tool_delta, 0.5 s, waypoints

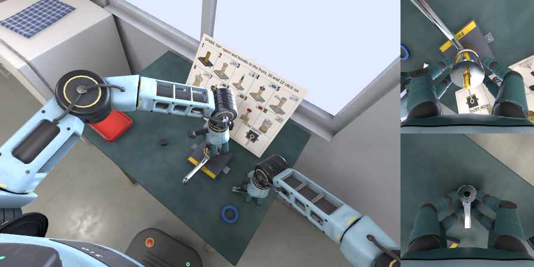R 215 743 186, 0 100 0, -14 0 -99, 24, tips 18 -20 130, 19 20 130, -19 13 129, -19 -13 129. L 77 643 317, -1 100 -1, -29 0 96, 51, tips 19 34 131, 19 -34 131, -19 -34 131, -19 34 131. Base. Camera 757, 4 87 49, 100 -5 0

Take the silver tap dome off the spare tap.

R500500500500500500487t500502499i500497498m500498499r500502499 L500501500500500500487t500492499i500511498m500511499r500489499 B500500500
